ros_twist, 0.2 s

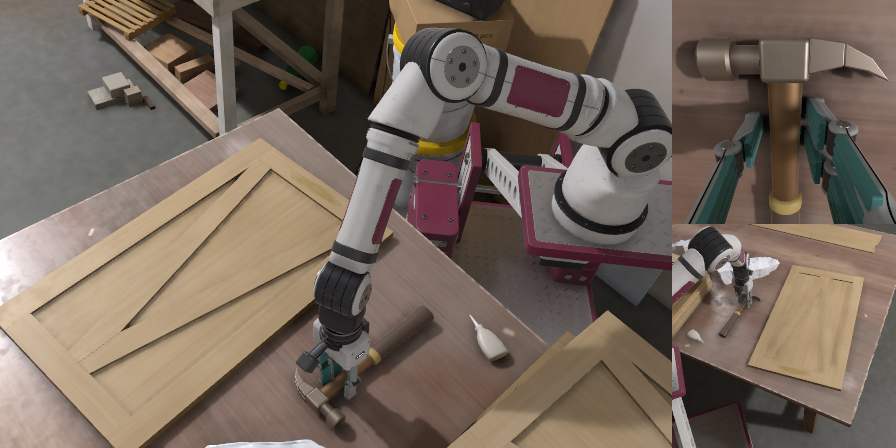R 607 -439 20, 5 6 -100, -67 -73 -7, 35. Camera 1249 -463 1145, -66 -1 -75, -9 99 7

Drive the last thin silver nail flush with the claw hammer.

twist: {linear: {x: -0.001, y: 0.000, z: -0.003}, angular: {x: 0.00, y: 0.01, z: 0.01}}
gripper: {position: 0.001}
